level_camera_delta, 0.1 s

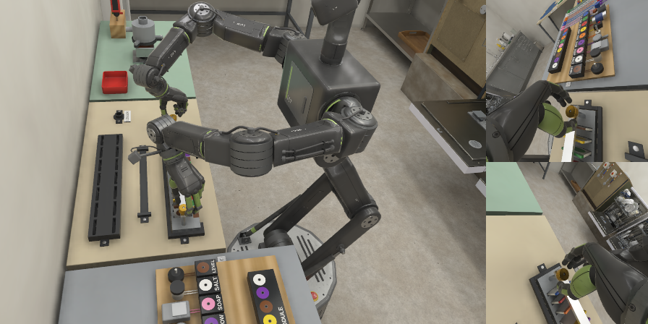R -172 845 1150, 0 100 -1, 71 1 70, 35, tips 15 22 124, 24 72 125, 7 72 126, -10 41 65, -22 39 59. L -87 844 731, 0 100 0, -71 0 71, 35, tips 15 -22 124, 24 -72 125, 6 -72 125, -10 -40 66, -21 -39 60. Base. Camera 947, 6 67 74, 100 -9 0

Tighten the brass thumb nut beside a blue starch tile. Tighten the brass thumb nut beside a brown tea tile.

R501499500501445500500t500501501i500500500m500500500r500500500l501500499 L500500499500445500499t499500500i500500500m500501500r500500500l500500500 B500500500
